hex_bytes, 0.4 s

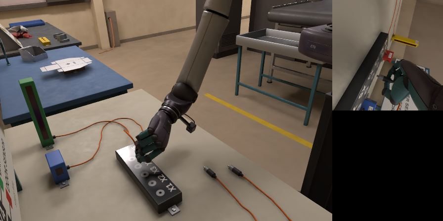R -113 424 541, -87 45 -20, 22 -1 -98, 2, tips 18 34 106, 19 58 108, 6 45 62, -10 43 56, -22 42 51. Base. Camera 501, -3 48 88, 100 6 0

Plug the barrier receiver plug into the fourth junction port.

8027F8810800800800FFF800800800800800800800800800800800800800800800800800800
